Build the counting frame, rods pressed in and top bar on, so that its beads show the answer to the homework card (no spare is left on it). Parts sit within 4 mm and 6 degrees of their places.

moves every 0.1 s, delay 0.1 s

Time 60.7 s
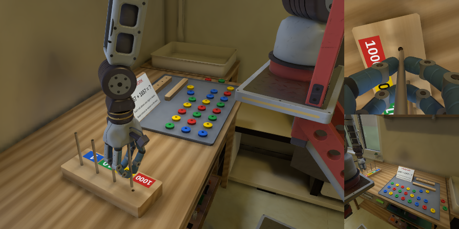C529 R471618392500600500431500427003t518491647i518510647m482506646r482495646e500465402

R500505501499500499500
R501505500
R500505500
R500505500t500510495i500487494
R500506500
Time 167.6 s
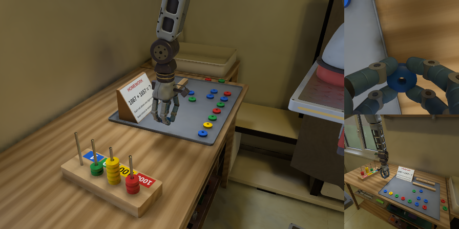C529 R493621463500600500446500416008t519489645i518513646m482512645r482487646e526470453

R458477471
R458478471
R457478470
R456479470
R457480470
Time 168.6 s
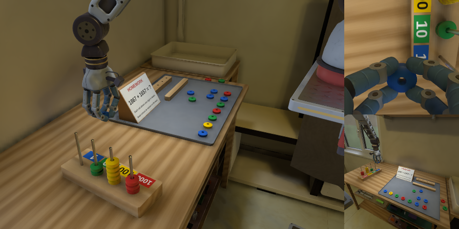C529 R447598431500600500446500416007t519490645i518513645m482512645r482488646e519473427

R458488471
R466492476
R475495483
R487498491
hold
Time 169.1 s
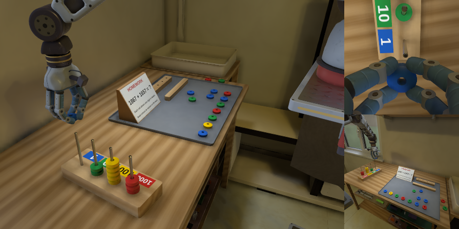C529 R430593418500600500446500416008t519489646i518513645m482512645r482488646e514487420

R500500500
hold
R501502500
R506509496
R511517492
R509519493
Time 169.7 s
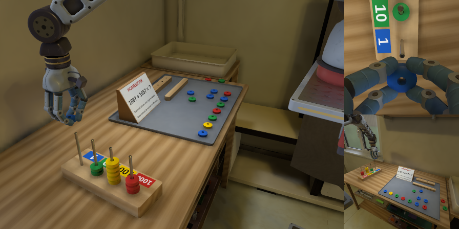C529 R430594418500600500446500416008t519489646i518513645m482512645r482488646e514488419

R504516497
R500514500
R499511500
R500507500
hold
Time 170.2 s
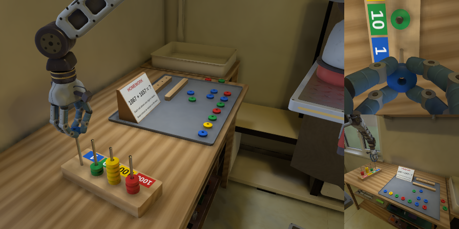C529 R433603416500600500446500416008t519489646i518513645m482512645r482488646e513491418

R500500500
Rm501489496
R500504500t499506497i500490496m500492497r500511495
R500520500t500502499i500497499m500497499r500504499
R500539500t500499500i500501500m500500499r500499500
R500551500m500501500
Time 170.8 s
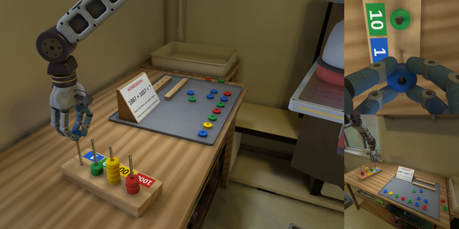C529 R433607416500600500446500416009t519488646i518513646m482513645r482487646e513494418

R500550500t500499500i500501500r500499500
R500534500m500501500
R500514500t500497500i500503500m500502500r500497500
R500491500t499492500i500507500m500508500r500492500
R500474500t499486500i500512500m500513500r500487500
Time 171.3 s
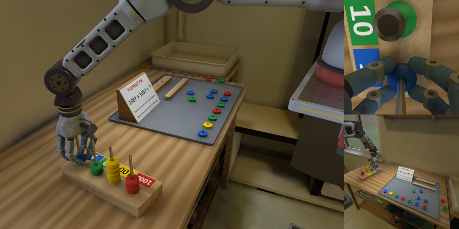C529 R433626416500600500446500416014t520486646i518516646m482515645r482485646e511510418

R500457500t499490500i500509500m500511500r500491500
R502450502m500505501
R510451509
R518458519i500500501
R528471529
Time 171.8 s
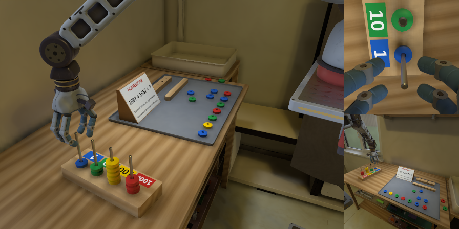C529 R434606417499600500446500416037t519474646i518526646m482527646r482474646e513491418

R534485536
R537496540
R537502541
R537506542
R536508542
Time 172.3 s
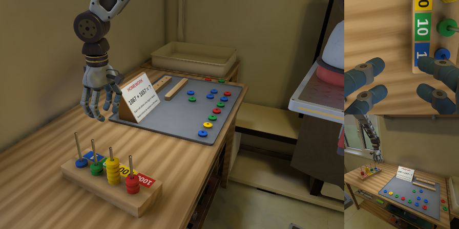C529 R451599436499600500446499416037t518474646i518526647m482526646r482474646e521471429

R535509543
R534510543
R533511543
R532512543
R531513544
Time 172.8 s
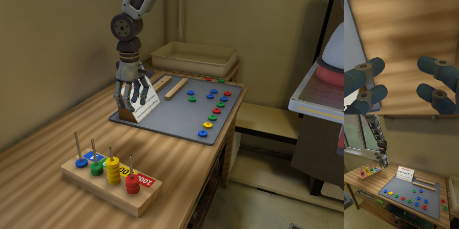C529 R470604459500600500446500416037t518474646i518526647m482526646r482474646e526466444

R531514544
R530514545
R529513545
R529513546
R528513546
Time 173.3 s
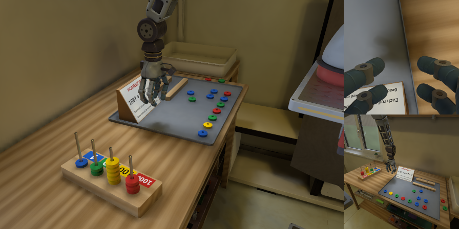C529 R486611483500600500446500416037t518474646i518526647m482526646r482474646e531467461

R527514547
R526514547
R526513548
R525513547
R524513548
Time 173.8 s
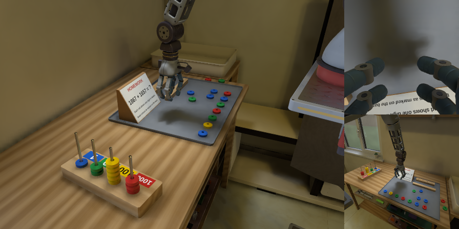C529 R501618508500600500446500416037t518474646i518526647m482526646r482474646e539473479

R524513548
R523512550
R522512550
R521512550
R521511550
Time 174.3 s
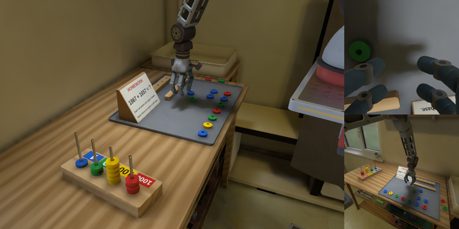C529 R513625534500600500446500416037t518474646i518526647m482526646r482474646e548483495

R520511550
R518510548
R514507538
R510504527
R505502514
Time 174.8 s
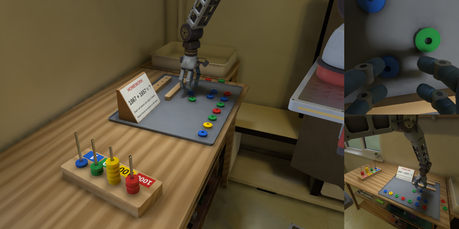C529 R523630559500600500446500416037t518474646i518526647m482526646r482474646e558496507

R502502505
hold
hold
R499509500i500497499m500499500r500501500
R499518500t500504500i500494499m500495500r500504500
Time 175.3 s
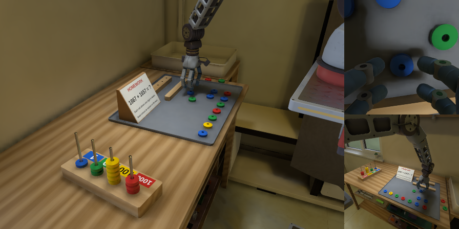C529 R524631562500600500446500416037t518474646i518526647m482526646r482474646e559498508

R500522500
R501518500i500496500m500495500r500504500
R500512501t500504500i500496500m500495500r500504500
R500507500i500496500m500495500r500504500
R500503500t500504500i500496500m500495500r500504500
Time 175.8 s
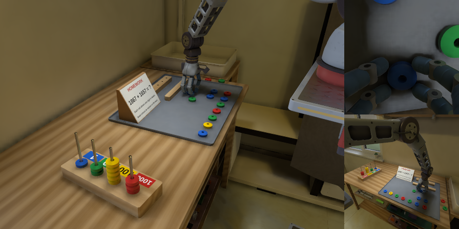C529 R524640563500600500446500416024t518479646i518519646m482519646r482479646e559506509

Rt500503500i500496500m500495500r500504500
Rt500503500i500496500m500495500r500504500
R500499499t500503500i500496500m500495500r500504500
R499492498t500503500i500496500m500495500r500504500
R498484494t500504501i500501500m500499500r500499500
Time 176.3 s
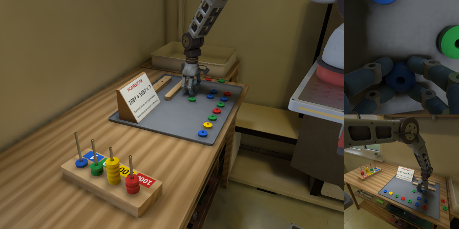C529 R524640562500600500446500416015t519483646i518514646m482513647r482484646e559507509

R493480483t500502499i500495498m500494497r500505498
R488482470t500506497i500488495m500488494r500512495
R483483459t500508496i500485494m500486494r500515495
R481483454i500488495r500513495
R479483451r500513495
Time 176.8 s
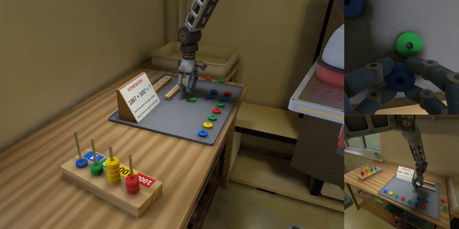C529 R519630548500600501446500416010t519485646i518511645m482510645r482486646e554494504

R479485451i500489495
R478485452t499508497i500488495m500488495r500514494
R477486453i500487495
R476486452t499508496m500487494r500515493
R476486452r500515494
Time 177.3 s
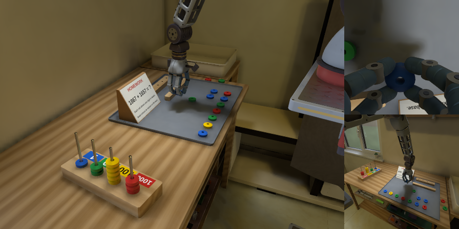C529 R507622522500600501446501416009t519486646i518511645m482510646r482486646e544480490

R475486453
R474487453
R473487454
R473487454
R472487455
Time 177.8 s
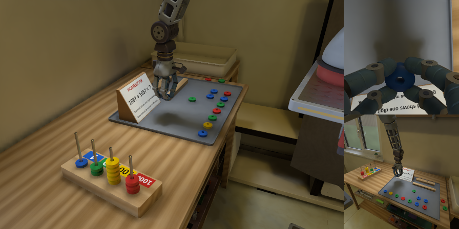C529 R493615497500600501446501416008t518487645i518511646m482509645r482486646e535472473

R471487455
R470487456
R470488456
R469488456
R468488456
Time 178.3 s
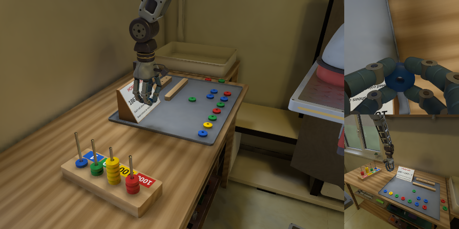C529 R477608473500600500446500416008t519487645i518511646m482510645r482486646e528468456

R467488457
R467489458
R467489458
R466489459
R465489459
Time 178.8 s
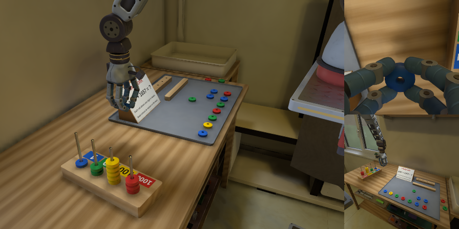C529 R460602450500600500446500416009t519486645i518511646m482510645r482487646e523469440

R464489460
R463489460
R463490461
R463490461
R464491464
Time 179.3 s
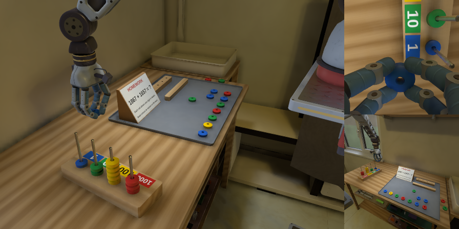C529 R441596429500600500446500416009t519486645i518511646m482510645r482487646e518477426

R471493472
R480496480
R489497490
hold
hold
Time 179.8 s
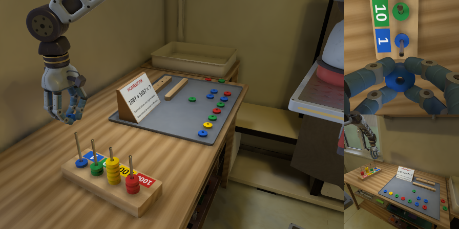C529 R429593418500600500446500416009t519486645i518511646m482510645r482487646e514488419

R500500500t499508498i501487494m501488495
R501502499
R506510495
R510517491
R508518493
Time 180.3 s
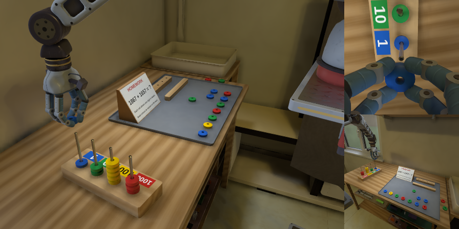C529 R431596417500600500446500416009t519486646i518511646m482510646r482487646e514488419

R503516498
R501514500
R500511500
R500507500
hold
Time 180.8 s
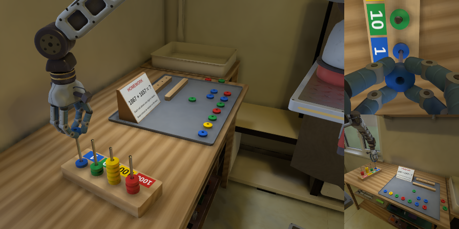C529 R432604415500600500446500416009t519486646i518511646m482510646r482487646e513491418

hold
hold
R500520500t500504498i500493497m500494498r500508497
R500540500t500499500i500499500m500499500r500501500
R500553500i500501500m500501500r500499500
R500548500
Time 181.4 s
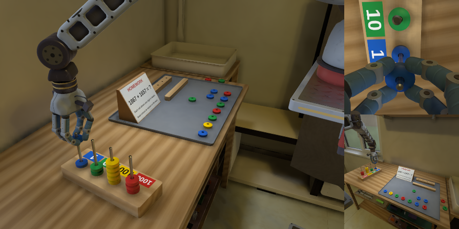C529 R432612415500600500446500416011t519485646i518512646m482511646r482486646e512498418

R500534499t500499500i500501500m500501500r500499500
R500514500t500499500m500501500
R500491500t500495500i500505500m500505500r500496500
R500473500t499490500i500512500m500514500r500491500
R501456500t499490500i500515499m500514500r500488499
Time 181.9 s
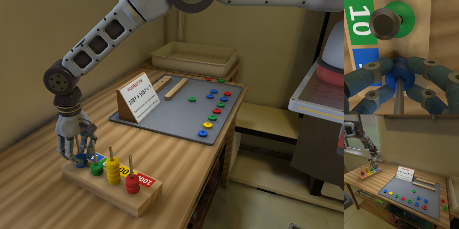C529 R432625415500600500446500416016t519482646i518514646m482513646r482483646e511509418

R503448502t499495500i500509500m500509500r500493500
R513449510
R524458519i500500501
R534471528
R540484533
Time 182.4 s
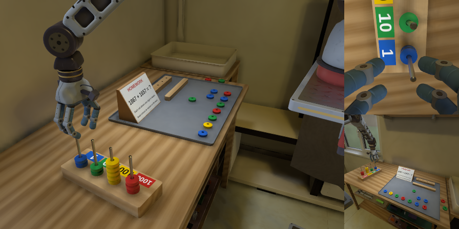C529 R438601419499600500446500416037t518474646i518527646m482526646r482473646e515484420

R544494536
R544500537
R543504538
R542506538
R541508538
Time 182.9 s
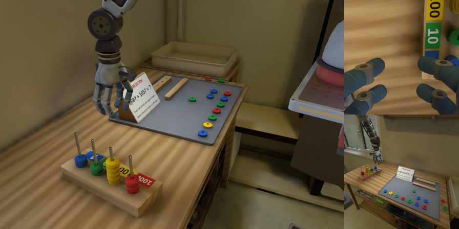C529 R460597438499600500446499416037t518474646i518526647m482526646r482473646e524465431

R540510539
R540512540
R539512540
R538513540
R537514540
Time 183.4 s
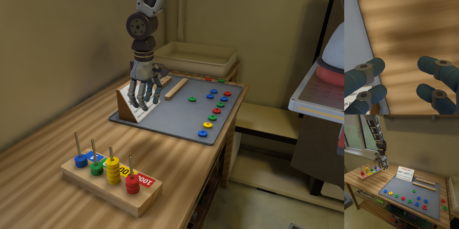C529 R481603459500600500446500416037t518474646i518526647m482526646r482473646e530460446

R537514541
R536514542
R535515542
R535515542
R534514543
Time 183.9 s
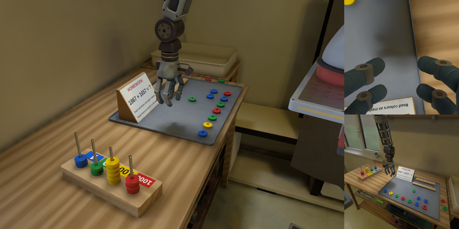C529 R501611481500600500446500416037t518474646i518526647m482526646r482473646e535462463

R534514544
R533515544
R532515545
R531514545
R531513546
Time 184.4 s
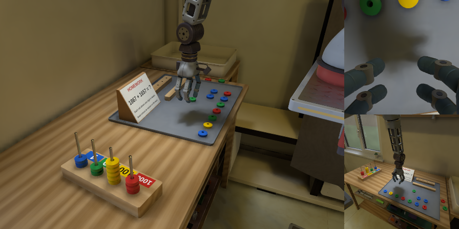C529 R518618505500600500446500416037t518474646i518526647m482526646r482473646e545467482

R531514546
R529513547
R529512548
R528512548
R527512548
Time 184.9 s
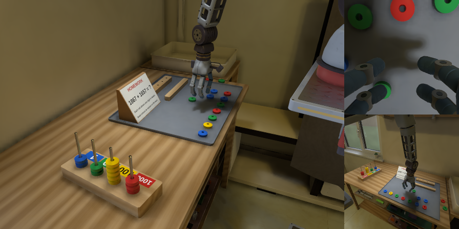C529 R535625530500600500446500416037t518474646i518526647m482526646r482473646e557476500

R525510546
R521507538
R515505526
R507503514
hold
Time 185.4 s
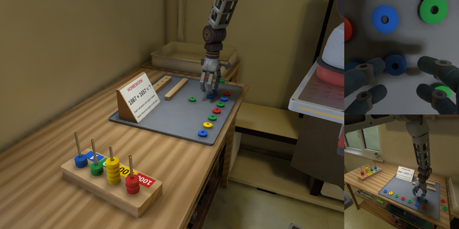C529 R547630551500600500446500416037t518474646i518526647m482526646r482473646e568485510

hold
hold
R500509500t500502500i500496500m500497500r500503500
R501519500t500504500i500495500m500496500r500504500
R501522500i500495500r500504500
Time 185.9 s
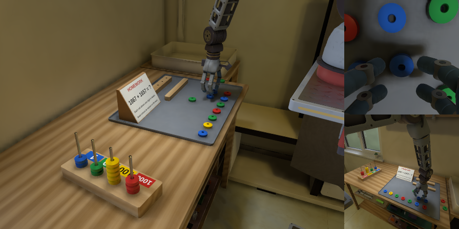C529 R547633552500600500446500416034t518475646i518525647m482525646r482475646e569486511

R500518500t500504500i500495500m500496500r500504500
R500513500t500504500i500495500m500496500r500504500
R500508500i500495500m500496501r500504501
R500503500t500504501i500495500m500496501r500504501
Rt500504501i500495500m500495500r500505500
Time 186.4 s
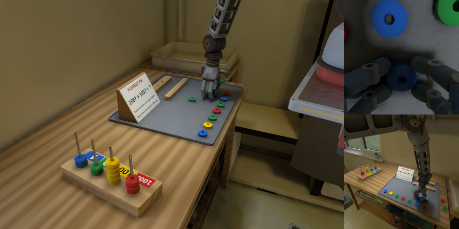C529 R547640552500600500446500416021t518481646i518517647m482519647r482480647e568494513

Rt500504501i500495500m500494500r500506500
R500499499t500506500i500495500m500494500r500506500
R499492498t500506500i500500499m500495500r500501500
R496484495t500503498i500495498m500496498r500505498
R487480486t500506497i500488495m500490495r500512495
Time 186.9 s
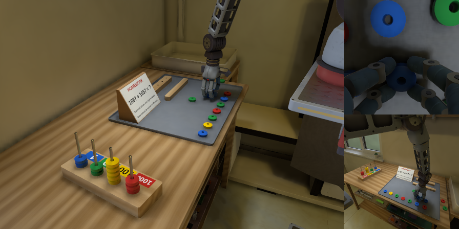C529 R547638552500600500446500416012t518487648i518515647m482514648r482484648e568493512

R477481475t500510495i500481492m500484492r500518492
R469483466t500511495m500484492r500518492
R466483461m500485494
R464484459r500516493
R464485459
